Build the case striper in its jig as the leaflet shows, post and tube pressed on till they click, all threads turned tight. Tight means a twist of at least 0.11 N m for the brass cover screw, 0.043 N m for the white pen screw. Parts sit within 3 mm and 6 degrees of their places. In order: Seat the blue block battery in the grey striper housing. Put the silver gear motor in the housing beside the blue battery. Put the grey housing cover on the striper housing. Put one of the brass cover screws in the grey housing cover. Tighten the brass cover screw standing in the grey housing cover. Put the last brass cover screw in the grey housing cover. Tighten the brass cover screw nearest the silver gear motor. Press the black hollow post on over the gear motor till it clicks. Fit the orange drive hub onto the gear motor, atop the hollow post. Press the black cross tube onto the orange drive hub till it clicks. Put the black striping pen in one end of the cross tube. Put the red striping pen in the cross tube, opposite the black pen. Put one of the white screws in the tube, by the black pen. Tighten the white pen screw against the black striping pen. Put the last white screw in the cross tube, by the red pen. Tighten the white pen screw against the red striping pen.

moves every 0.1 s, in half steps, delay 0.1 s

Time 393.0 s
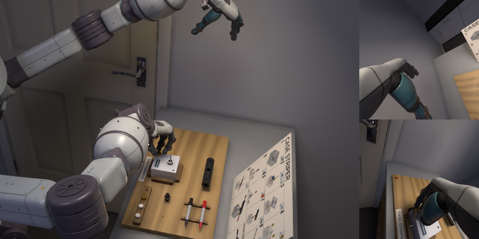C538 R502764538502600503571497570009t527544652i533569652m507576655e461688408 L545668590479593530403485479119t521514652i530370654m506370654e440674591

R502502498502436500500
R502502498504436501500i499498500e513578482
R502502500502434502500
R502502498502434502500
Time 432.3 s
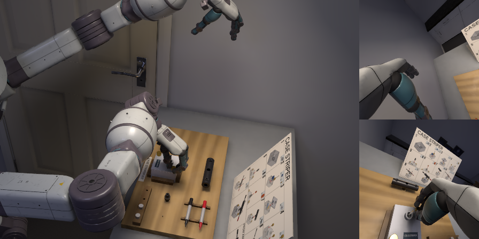C538 R516765519502600500582498443008t521544653i534572654m509572654e469698422 L545668590479593530403485479119t521514652i530370654m506370654e440674591

R500500500
hold
hold
R500500500500494500500t502506498i499497499m499497499
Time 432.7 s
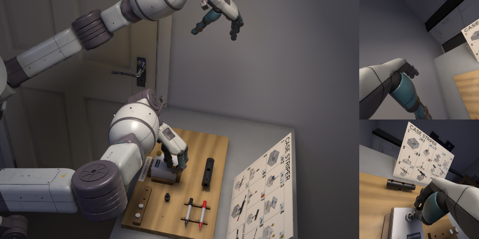C538 R516765519503600498576497436008t521544653i534572654m509572654e469695427 L545668590479593530403485479119t521514652i530370654m506370654e440674591

R500500500500486500500t501502500i500499500m500499500
R500498498500472500500t500499500i500501500m500501500
R500494498500458500500e486490455
R500494498500436500500t499499500i500501500m500501500
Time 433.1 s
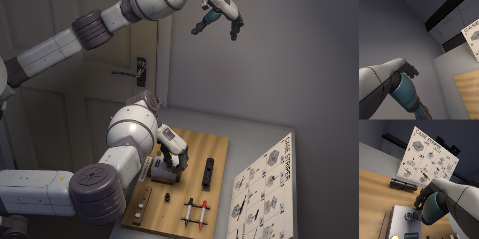C538 R516764519503600498585497447010t521542653i534573654m509573654e469695424 L545668590479593530403485479119t521514652i530370654m506370654e440674591

R500496498502418500500i500501500m500501500
R501498496502408500500t500498500i500503500m500503500e468518399
R501498496502406500500i500501500
R500500498502406500500e465526410
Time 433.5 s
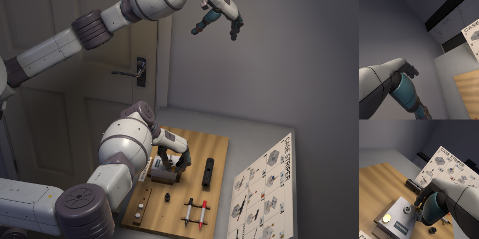C538 R516764519503600499600497501014t521541653i534575654m509575654e464697409 L545668590479593530403485479119t521514652i530370654m506370654e440674591

R500500498502410500500i500501500m500501500
R500500498504424501500t500499500m500501500
R500500498504444501500
R502498498504470501500e490512478
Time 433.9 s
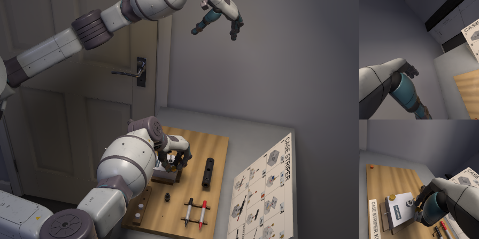C538 R516764519503600501583497556016t521539653i534576654m509577654e458702394 L545668590479593530403485479119t521514652i530370654m506370654e440674591

R502500500502488500500
hold
hold
Rt501503500m500498500
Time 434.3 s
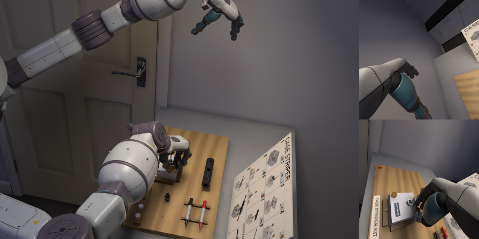C538 R516764519503600502578496563017t521539653i534576654m509577654e457703392 L545668590479593530403485479119t521514652i530370654m506370654e440674591

R500504500t501506500i500496500m500495500
Rm500495500
R500504500t500500499i500496500m500495500
Rt500499500i500496501m500499500
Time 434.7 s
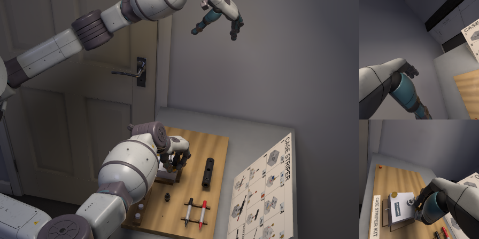C538 R516764519503600503578496563010t521542654i534573654m509573655e457704392 L545668590479593530403485479119t521514652i530370654m506370654e440674591

R500504500500504500500i500496500
R500502500500520500500t500503499i499500499m500498499
R498502500500540500500t501508498i499500499m500496499
R498500502500564500500t501510497i499498499m500495498
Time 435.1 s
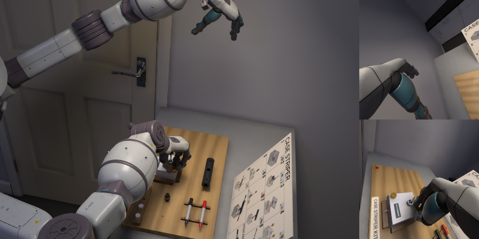C538 R516764519503600503583496556010t521542653i534572654m509572655e457703392 L545668590479593530403485479119t521514652i530370654m506370654e440674591

R500500502500584500500
R501500504500596500500i499496499m499495498
R501500504498598500500i499496498e537472598
R501500504498598500500
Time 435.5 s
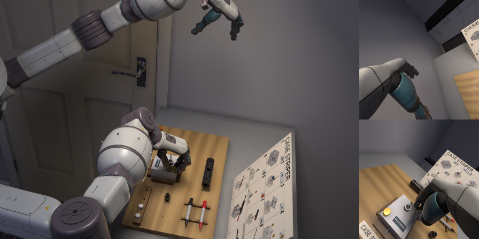C538 R516765519503600502600497499008t522543653i534572655m509571655e462701403 L545668590479593530403485479119t521514652i530370654m506370654e440674591

R499500504496594499500e533484608
R500500502496578499500
R500498502496558501500e513478572
R500498500498532502500
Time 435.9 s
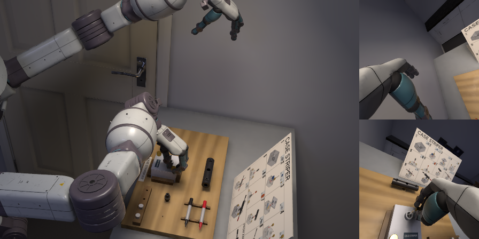C538 R516765519503600500582497443008t521543653i534572654m509571654e469698422 L545668590479593530403485479119t521514652i530370654m506370654e440674591

R500498500498512500500
Rt500505499i500498500m500497499
hold
hold
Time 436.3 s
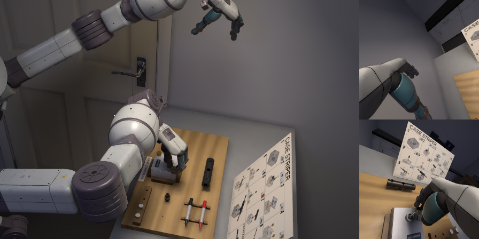C538 R516765519503600499576497436008t521543653i534572654m509571655e469696427 L545668590479593530403485479119t521514652i530370654m506370654e440674591

hold
R500500500500494500500t500503499i500499499m500498499
R500500500500486500500t500499500i500500499m500499500
R500496498500472500500i500501500m500501500e491494470
R500494498500458500500t500499500
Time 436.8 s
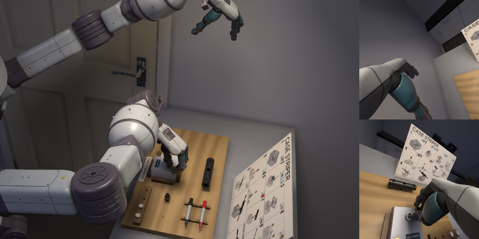C538 R516765519503600498581497441010t521542653i534572654m509571655e469696426 L545668590479593530403485479119t521514652i530370654m506370654e440674591

R500494498500436500500t500499500i500501501m500502500e480496433
R498498498500418500500t500499500i500502500m500502500
R498498498502408500500t500497500i500503500m500504500e468518399
R501500496502406500500t500498500
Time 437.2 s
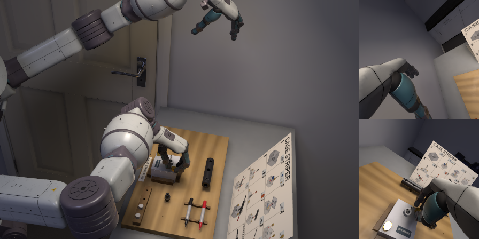C538 R516764519503600499599497485013t521540653i534574654m509574655e465696414 L545668590479593530403485479119t521514652i530370654m506370654e440674591

R501500496502406500500m500503500e465528410
R501500496502410500500
R500498498504424501500
R502500498504444501500i500501500e483522460
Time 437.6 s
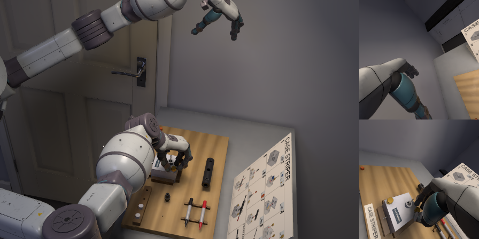C538 R516764519503600500588497547018t521539653i534576655m509577655e459700397 L545668590479593530403485479119t521514652i530370654m506370654e440674591

R502500500504470501500
hold
R500500500502498502500
hold
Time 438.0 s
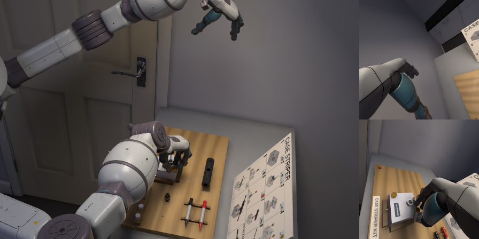C538 R516764519503600503578496563018t521538653i534577655m509577655e457703392 L545668590479593530403485479119t521514652i530370654m506370654e440674591

hold
R500504500t500502500i499498500m500497500
Rt500505500i499495500m500494500
R498504502t500505500i500495500
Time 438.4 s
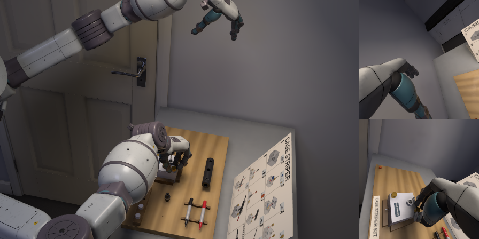C538 R516764518502600503578496563016t521539653i534576655m509576655e457704392 L545668590479593530403485479119t521514652i530370654m506370654e440674591

R498504502t500505500i500495500m500494499
Rt500501500i500499500m500499499
R500502500500502500500t501504498i499499499m500497498
R500502500500518500500t501508497i499497498m500496498
R500502500500540500500t501509497i499496498m500495498
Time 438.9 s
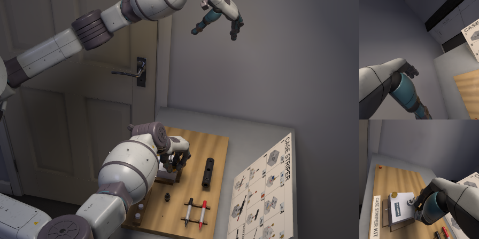C538 R516764519502600503578496562009t521542653i534573655m509572655e457704392 L545668590479593530403485479119t521514652i530370654m506370654e440674591

R500500502500566500500
R500500502498586500500
R499500504498596500500
R501500504498598500500e537476596
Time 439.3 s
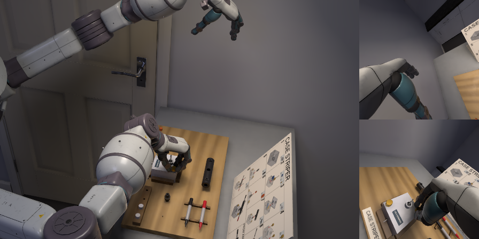C538 R516765519502600502597497525008t521544653i533572654m509571654e460702399 L545668590479593530403485479119t521514652i530370654m506370654e440674591

R501500504498598500500
R502500502496594499500e533482610
R500500502496578499500
R500500502496558499500e514480570
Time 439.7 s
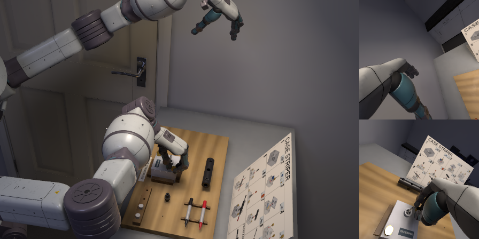C538 R516765519502600501591498459008t521543653i533572654m509571654e468699418 L545668590479593530403485479119t521514652i530370654m506370654e440674591

R500500500498532500500
hold
hold
hold
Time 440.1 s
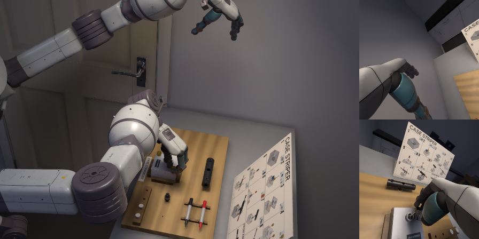C538 R516765519503600499577497436008t521543653i533572654m509571654e469696427 L545668590479593530403485479119t521514652i530370654m506370654e440674591

R500500500500494500500t501505499i500498500m500498499
R500500500500488500500t500502500i500499500m500499500
R500496498500474500500t500499500i500500499m500501500e491492472
R500494498500458500500i500501500
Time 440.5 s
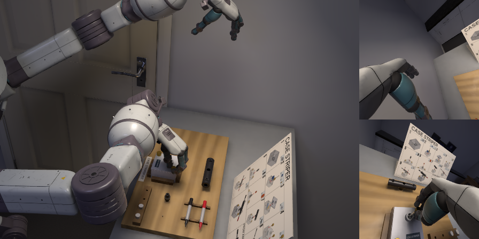C538 R516765519503600499579497439008t521543653i534573654m509571654e469696426 L545668590479593530403485479119t521514652i530370654m506370654e440674591

R500494498500436500500t500499500m500501500
R500496498500418500500i500501500m500501500e473504414
R501498496500408500500t500498500i500502500m500502500
R501498496502406500500i500501500
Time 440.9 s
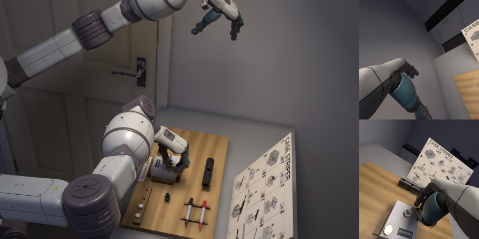C538 R516764519503600499597497476011t521541653i534574654m509572654e465696414 L545668590479593530403485479119t521514652i530370654m506370654e440674591

R501502496502406500500m500502500e466532408
R500502498502408500500i500501500m500503500
R500500498504424501500
R500500498504444501500i500502500e482518462
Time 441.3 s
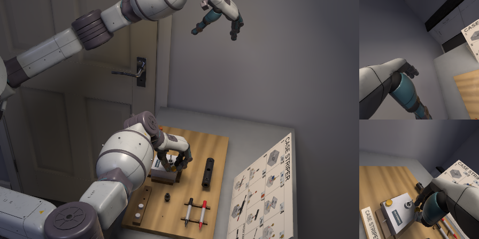C538 R516764519503600500591497541015t521540653i534575654m509575654e459701396 L545668590479593530403485479119t521514652i530370654m506370654e440674591

R502500500504470501500
hold
hold
hold
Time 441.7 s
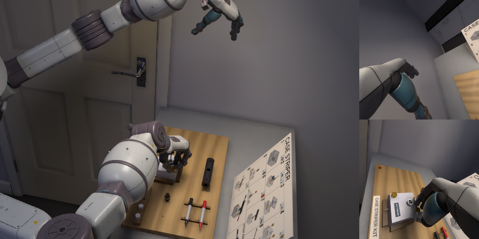C538 R516764519503600503578496563017t521540653i534577654m509577654e457703392 L545668590479593530403485479119t521514652i530370654m506370654e440674591

R498502500500500502500t500501500i500499500m500498500
R498504500t500504500i500496500m500495500
R500504500m500495500
R500504500t500504500i500496500m500495500
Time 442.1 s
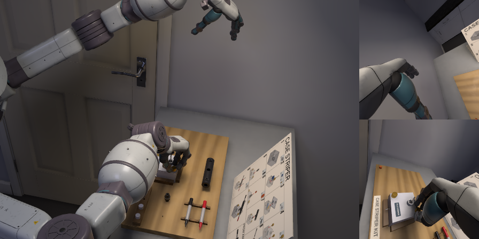C538 R516764519502600503578497563012t521542653i534575654m509574655e457703392 L545668590479593530403485479119t521514652i530370654m506370654e440674591

Rt500499500i500496500m500500499
R500502500500504500500i500496500m500501499
R500502500500520500500t500501500i499500500m500498500
R500502500500540500500t501505499i499500500m500496500
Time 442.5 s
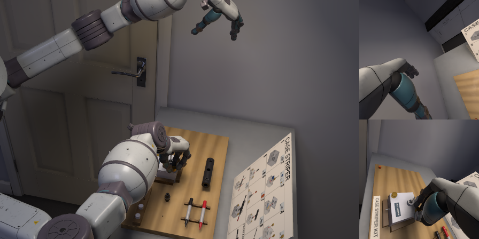C538 R516764519502600503579497561011t521541653i534571655m509573654e457703392 L545668590479593530403485479119t521514652i530370654m506370654e440674591

R500502502500564500500t501508498i499498499m500495499e520498536
R500502502500584500500t501508498i499496499
R500502502498596500500t500509498m499495498e536480582
R501500504498598500500i499496498
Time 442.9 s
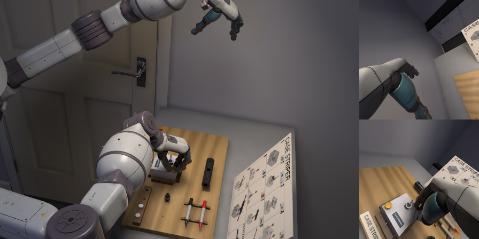C538 R516765519502600502599497517008t521543653i533572655m509572655e461703398 L545668590479593530403485479119t521514652i530370654m506370654e440674591

R501500504498598500500e536474606
R500502502496594499500
R500500502496578499500e523478596
R500502500496558501500e511466575
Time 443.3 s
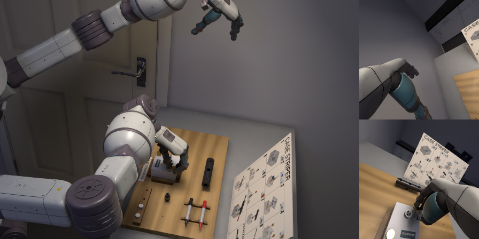C538 R516765519503600500588498452008t521544653i533572654m509572655e468699418 L545668590479593530403485479119t521514652i530370654m506370654e440674591

R500500500498532502500
R500500500498512500500e500482522
R500500498t501507498
Rt501508497m500495497
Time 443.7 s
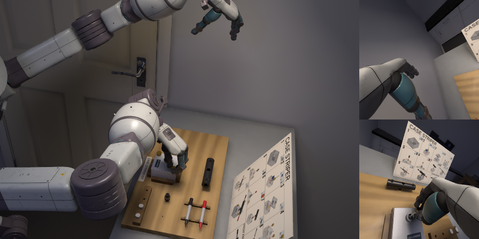C538 R516765519503600499576497435008t521544653i533572654m509572655e469694427 L545668590479593530403485479119t521514652i530370654m506370654e440674591

Rt501505498i500498499m500497498
R500500500500494500500t500502500i500499500m500499500
R500498500500486500500t500500501i500501500m500500501
R500496500500472500500m500501500
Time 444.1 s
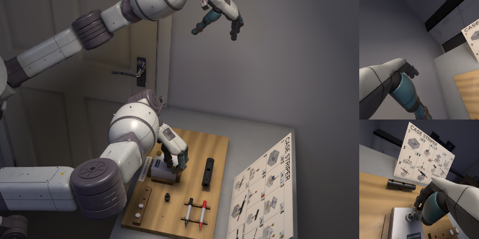C538 R516765519503600499578497437009t521543653i534572654m509572655e469694427 L545668590479593530403485479119t521514652i530370654m506370654e440674591

R500496498500458500500t500499500i500501500m500501500
R500496498500436500500i500501500m500502500e480498431
R501496496500418500500t499497499i500503500m500503500
R499498496502408500500t499497499m500504500e467514401
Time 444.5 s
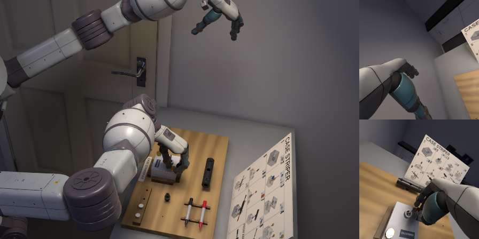C538 R516764519503600499595497468012t521541654i534574654m509574655e466693419 L545668590479593530403485479119t521514652i530370654m506370654e440674591

R499500496502406500500i500501500
R501500496502406500500t500499500i500501500
R500500498502408500500t501500500m500500499e470534421
R502500498504424501500
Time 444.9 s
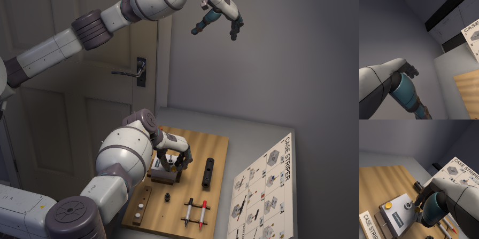C538 R516764519503600500594497533018t520538653i534576654m509577655e460698400 L545668590479593530403485479119t521514652i530370654m506370654e440674591

R502498498504444501500
R500500500504470501500
hold
R500500500502498500500
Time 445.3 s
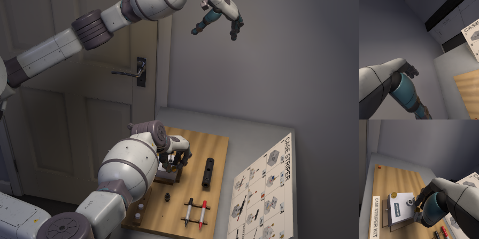C538 R516764519503600503578496562018t521538653i534576654m509577654e457702392 L545668590479593530403485479119t521514652i530370654m506370654e440674591

hold
hold
R500502500t500501500m500499500
R500504500t500504500i500497500m500496500
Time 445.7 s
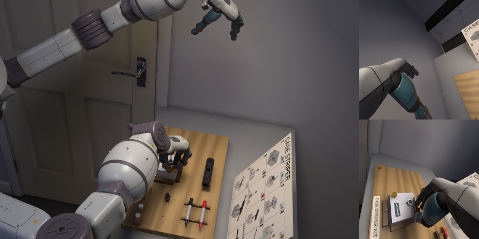C538 R516764519503600503578496563018t521538653i534576654m509577654e457702392 L545668590479593530403485479119t521514652i530370654m506370654e440674591

R500504502t500504500
R500504502t500504500i500497500m500496500
Rt500501500i500497500m500496500
R500502500500502500500t500499500i500497500m500501500
R500502500500518500500i500496500e501486506
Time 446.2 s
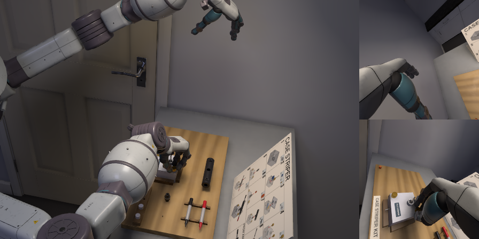C538 R516764519503600503578496562010t521542653i534573654m509572655e457703392 L545668590479593530403485479119t521514652i530370654m506370654e440674591

R500502500500540500500t501503499i500501500m500499499
R500500502500566500500t501507498i499499499m500496499e520492538
R500502502498586502500t501510498i499498499m500494499
R499500504498596500500t501509498i499496499m500495499e536480582
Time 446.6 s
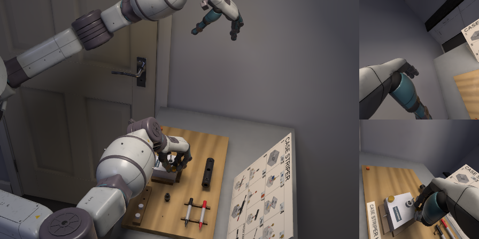C538 R516765519503600503591497540010t521542653i534572654m509572654e459701395 L545668590479593530403485479119t521514652i530370654m506370654e440674591

R501500504498598500500e535470596
R501500504498598500500m500496498
R502500502496594499500e533484610
R500500502496578499500
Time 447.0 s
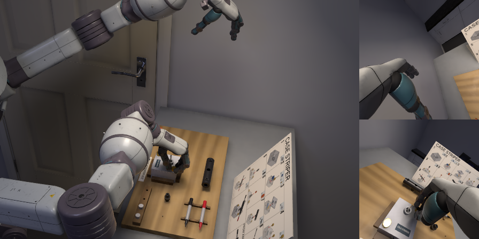C538 R516765519502600501596498474008t521543653i533572654m509571654e466697413 L545668590479593530403485479119t521514652i530370654m506370654e440674591

R500500502496558499500e513480572
R500500502498532502500
hold
R500500500498502500500
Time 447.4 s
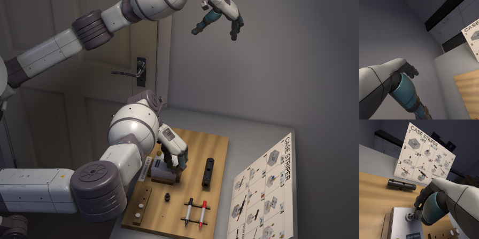C538 R516765519502600499577497436008t521543653i533572654m509571654e469695427 L545668590479593530403485479119t521514652i530370654m506370654e440674591

Rt501505499i500498499m500497499
R500500500
Rt501504499m500498499
R500500500500494500500t500501500i500499500m500499500
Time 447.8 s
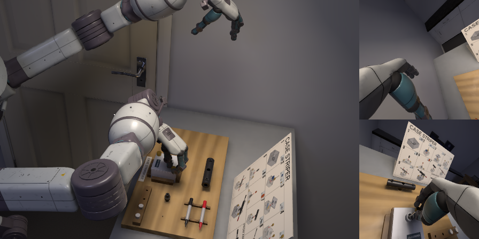C538 R516765519503600498576497436008t521543653i534572654m509571654e469695428 L545668590479593530403485479119t521514652i530370654m506370654e440674591

R500500500502486500500t500500499i499500500m500500499
R500498498502474500500t500499500i499501500m500501500e491492472
R500494498500458500500
R500494498500436500500t500499500i500501500m500502500
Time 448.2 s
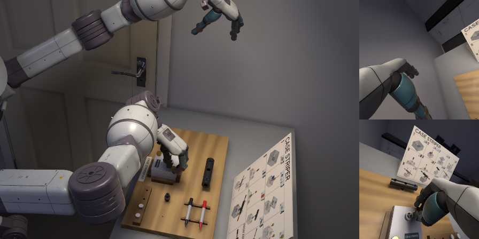C538 R516765519503600499584497446011t521541653i533573654m509572654e468694424 L545668590479593530403485479119t521514652i530370654m506370654e440674591

R500496498500418500500t500498500i500503500m500503500e474508410
R501500496500410500500m500503500
R499500496502406500500m500503500e465524400
R499502496502406500500
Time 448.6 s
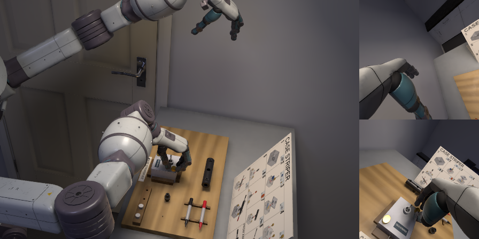C538 R516764519503600499600497500016t521539653i533576654m509575654e464695409 L545668590479593530403485479119t521514652i530370654m506370654e440674591

R500500498504408501500e469532423
R502500498504424501500
R502500498504444501500
R500502498502470500500
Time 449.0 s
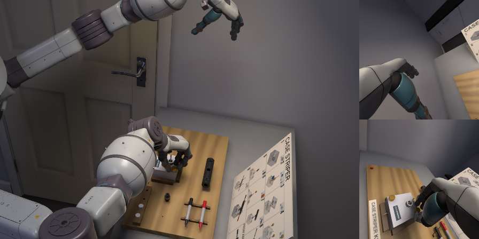C538 R516764519503600502583497556017t521539653i533576654m509577654e458700394 L545668590479593530403485479119t521514652i530370654m506370654e440674591

R502500500
hold
hold
R498502500t500502500i500499500m500499500
R500504498t500505500i500496500m500495500
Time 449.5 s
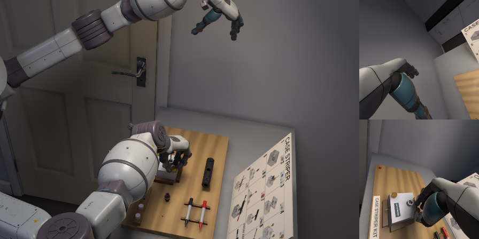C538 R516764519503600503578496563017t521539653i533576654m509577654e457702392 L545668590479593530403485479119t521514652i530370654m506370654e440674591

R500504500i500496500
R500504500t500505500i500495500m500495500
Rt500501500i501500500m500499500
R500502500500502500500t501504499i500499499m500499499
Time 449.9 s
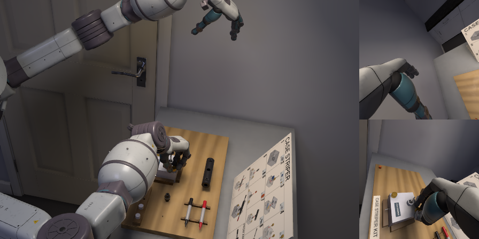C538 R516764519503600503578496562009t521543654i534573655m509572655e457703392 L545668590479593530403485479119t521514652i530370654m506370654e440674591

R500504500500518500500t501507497i499497498m500497498e503490509
R500504500500540500500t501510497i499496499m499496498
R500502502500566502500t501508498e520492538
R501502504500586500500i499496499
